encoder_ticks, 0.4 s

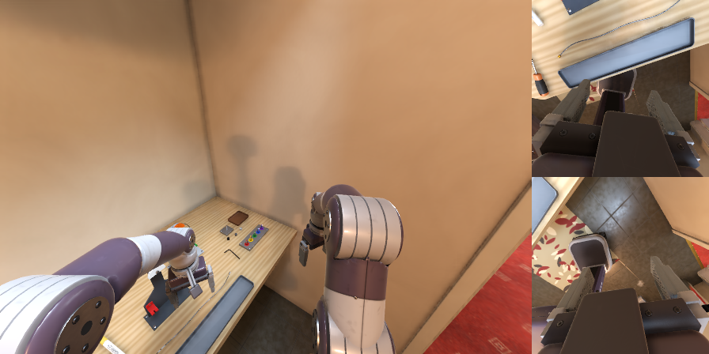R joints 35 10 5 110 0 55 -35, 337 -385 287, 0 0 -100, 0 -100 0, 94. L joints -26 17 13 97 0 53 26, 410 17 250, 0 0 -100, 0 -100 0, 94. Torso joints 712. Base. Camera 20 -38 818, 80 -39 -45, -44 -90 0
2451,2160,2102,3305,2048,2674,1645,94,1749,2239,2198,3149,2048,2654,2347,94,712,0,0,2048

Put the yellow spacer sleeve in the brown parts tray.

2450,2162,2102,3303,2048,2675,1646,94,1749,2241,2198,3148,2048,2655,2347,94,712,47,-42,2096
